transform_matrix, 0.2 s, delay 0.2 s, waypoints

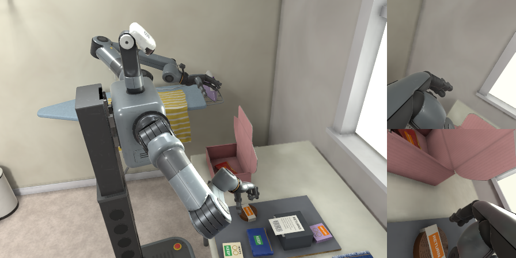R 423 -189 77, 17 -27 -95, 85 52 0, 96, tips 17 -12 122, 29 101 125, 6 106 124, -13 40 67. L 438 271 413, 50 -69 -52, -82 -58 -2, 96, tips 17 13 122, 29 -106 123, 6 -107 125, -18 -107 121. Base. Camera -17 -999 1034, 22 82 -53, 95 -30 -5
right matrix: -0.493 0.854 0.168 0.423 0.811 0.521 -0.267 -0.189 -0.316 0.004 -0.949 0.077; gripper: 0.096; thumb: 0.017 -0.012 0.122; index: 0.029 0.101 0.125; middle: 0.006 0.106 0.124; ring: -0.013 0.040 0.067
left matrix: 0.284 -0.817 0.501 0.438 -0.433 -0.576 -0.694 0.271 0.856 -0.020 -0.517 0.413; gripper: 0.096; thumb: 0.017 0.013 0.122; index: 0.029 -0.106 0.123; middle: 0.006 -0.107 0.125; ring: -0.018 -0.107 0.121
base: 0.000 0.000 0.000

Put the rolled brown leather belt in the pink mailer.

right matrix: -0.492 0.854 0.167 0.423 0.811 0.520 -0.267 -0.189 -0.315 0.004 -0.949 0.075; index: 0.029 0.105 0.123
left matrix: 0.284 -0.818 0.501 0.437 -0.433 -0.576 -0.694 0.271 0.856 -0.020 -0.517 0.413
